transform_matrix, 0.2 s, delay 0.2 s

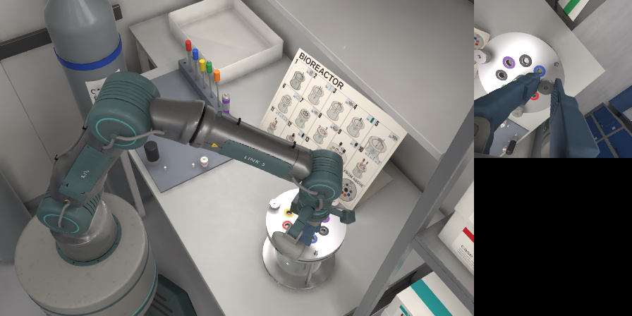R 264 -511 243, 0 1 -100, -100 -2 0, 24. Base. Camera -248 -668 1223, 50 34 -80, 56 -83 0
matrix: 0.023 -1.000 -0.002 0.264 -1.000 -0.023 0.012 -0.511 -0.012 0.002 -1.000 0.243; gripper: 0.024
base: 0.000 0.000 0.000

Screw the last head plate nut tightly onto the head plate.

matrix: 0.030 -1.000 -0.003 0.260 -1.000 -0.030 0.002 -0.526 -0.002 0.003 -1.000 0.242; gripper: 0.015
